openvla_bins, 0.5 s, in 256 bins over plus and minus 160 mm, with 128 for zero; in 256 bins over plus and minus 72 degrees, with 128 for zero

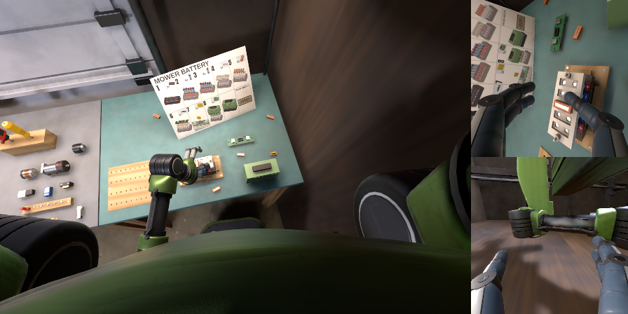R 229 248 459, 3 -25 -97, 9 97 -24, 126, tips 0 -75 146, 12 74 147, -12 74 147. L -144 7 857, 18 -38 91, 25 91 33, 45, tips 0 32 145, 12 -30 147, -12 -30 146. Base. Head -7 68. Camera 1794, 0 -37 -93

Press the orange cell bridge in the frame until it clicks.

128 128 128 128 128 128 255 128 128 128 128 128 128 128 128 128 135 132 122 149 128 191 92 128 128 128 128 128 128 128 128 128 128 128 128 128 128
